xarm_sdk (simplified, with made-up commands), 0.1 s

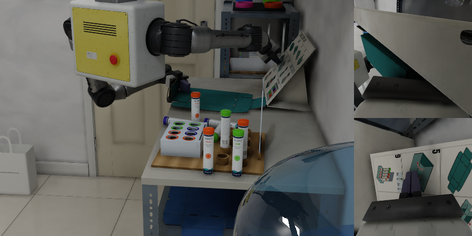R 832 -237 999, 74 -22 -64, 44 -57 70, 0. L 459 18 910, -28 -95 -15, 96 -29 0, 0. Base. Camera -1293 -1208 1528, 76 56 -34, 59 -81 0
right.set_servo_cartesian([832.4, -237.4, 999.3, 132.2, -19.0, 57.3])
right.set_gripper_position(0)
left.set_servo_cartesian([459.2, 18.2, 910.2, 178.6, 81.5, 72.0])
left.set_gripper_position(0)
base.move(0.0, 0.0, 0.0)

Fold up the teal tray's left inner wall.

right.set_servo_cartesian([833.3, -240.0, 995.5, 132.4, -19.1, 57.5])
right.set_gripper_position(45)
left.set_servo_cartesian([456.9, 16.7, 909.9, 179.8, 81.4, 73.5])
